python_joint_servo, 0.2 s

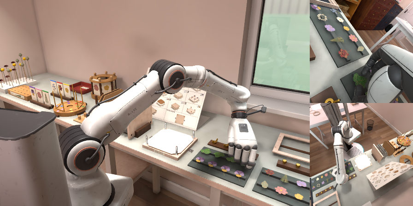R joints 41 56 62 -64 107 102, 451 -506 13, -3 0 -100, -98 -20 3, 15, tips 24 40 154, 25 90 156, 9 62 99, -14 58 88, -30 56 80. Torso joints 477. Base. Camera -460 -382 664, 88 25 -39, 27 -96 -2
arm.servo_j([0.717, 0.980, 1.088, -1.110, 1.862, 1.779])
arm.gripper.move(0.015)
arm.move_thumb(0.024, 0.040, 0.154)
arm.move_index(0.025, 0.090, 0.156)
arm.move_middle(0.009, 0.062, 0.099)
arm.move_ring(-0.014, 0.058, 0.088)
arm.move_little(-0.030, 0.056, 0.080)
torso.move(0.477)
base.move(0.000, 0.000, 0.000)

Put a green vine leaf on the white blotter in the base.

arm.servo_j([0.715, 0.968, 1.081, -1.121, 1.885, 1.760])
arm.gripper.move(0.013)
arm.move_thumb(0.024, 0.042, 0.154)
arm.move_index(0.025, 0.088, 0.156)
arm.move_middle(0.009, 0.062, 0.100)
arm.move_little(-0.029, 0.057, 0.079)
